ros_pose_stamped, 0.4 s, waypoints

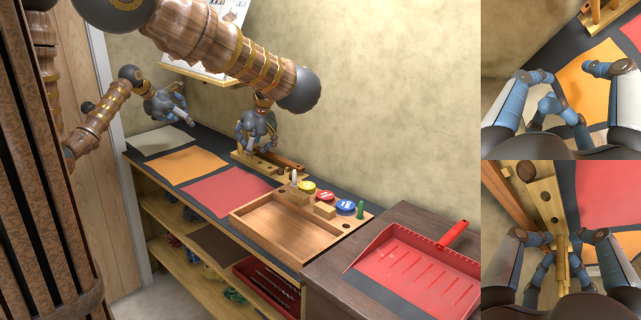R 702 193 891, 8 38 -92, -54 79 28, 52, tips 0 -36 178, 35 0 178, 0 36 178, -35 0 178. L 543 451 971, 64 9 -77, 15 -99 1, 77, tips 0 67 179, 32 0 179, 0 -30 179, 26 0 114. Base. Camera -171 -857 1531, 54 71 -46, 78 -63 -5
right_pose: {position: {x: 0.7019, y: 0.1933, z: 0.8905}, orientation: {x: -0.270, y: 0.942, z: 0.174, w: 0.094}}
right_gripper: {position: 0.0519}
right_thumb: {thumb_x: 0.0000, thumb_y: -0.0356, thumb_z: 0.1783}
right_index: {index_x: 0.0350, index_y: 0.0000, index_z: 0.1779}
right_middle: {middle_x: -0.0001, middle_y: 0.0359, middle_z: 0.1777}
right_ring: {ring_x: -0.0352, ring_y: -0.0001, ring_z: 0.1778}
left_pose: {position: {x: 0.5428, y: 0.4509, z: 0.9715}, orientation: {x: -0.937, y: -0.071, z: -0.342, w: 0.022}}
left_gripper: {position: 0.0770}
left_thumb: {thumb_x: 0.0000, thumb_y: 0.0669, thumb_z: 0.1788}
left_index: {index_x: 0.0319, index_y: 0.0000, index_z: 0.1789}
left_middle: {middle_x: 0.0001, middle_y: -0.0298, middle_z: 0.1791}
left_ring: {ring_x: 0.0260, ring_y: 0.0000, ring_z: 0.1137}
base: {forward: 0.0000, left: 0.0000, turn_left: 0.000}

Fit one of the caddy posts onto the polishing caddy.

right_pose: {position: {x: 0.7100, y: 0.2281, z: 0.8818}, orientation: {x: -0.269, y: 0.942, z: 0.175, w: 0.095}}
right_gripper: {position: 0.0518}
right_thumb: {thumb_x: 0.0000, thumb_y: -0.0353, thumb_z: 0.1790}
right_index: {index_x: 0.0348, index_y: 0.0000, index_z: 0.1787}
right_middle: {middle_x: -0.0001, middle_y: 0.0354, middle_z: 0.1785}
right_ring: {ring_x: -0.0350, ring_y: -0.0001, ring_z: 0.1787}
left_gripper: {position: 0.0772}
left_thumb: {thumb_x: 0.0000, thumb_y: 0.0670, thumb_z: 0.1788}
left_index: {index_x: 0.0318, index_y: 0.0000, index_z: 0.1789}
left_middle: {middle_x: 0.0001, middle_y: -0.0304, middle_z: 0.1794}
left_ring: {ring_x: 0.0261, ring_y: 0.0000, ring_z: 0.1137}
base: {forward: 0.0000, left: 0.0001, turn_left: 0.000}
